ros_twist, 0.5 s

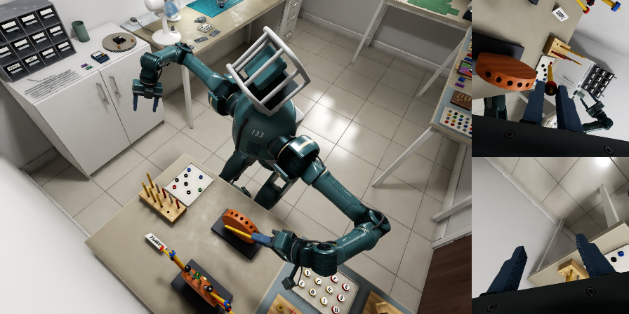R 374 -370 239, 34 0 -94, -88 34 -32, 67. L 362 348 262, 29 -76 -58, 35 -48 81, 17. Base. Camera 610 473 1036, -40 -42 -81, -78 62 7

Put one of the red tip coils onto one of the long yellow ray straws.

right_twist: {linear: {x: 0.000, y: 0.000, z: 0.000}, angular: {x: 0.00, y: 0.00, z: 0.00}}
right_gripper: {position: 0.067}
left_twist: {linear: {x: -0.128, y: 0.145, z: -0.099}, angular: {x: -0.36, y: -0.07, z: 0.06}}
left_gripper: {position: 0.011}
cmd_vel: {linear: {x: 0.000, y: 0.000}, angular: {z: 0.000}}
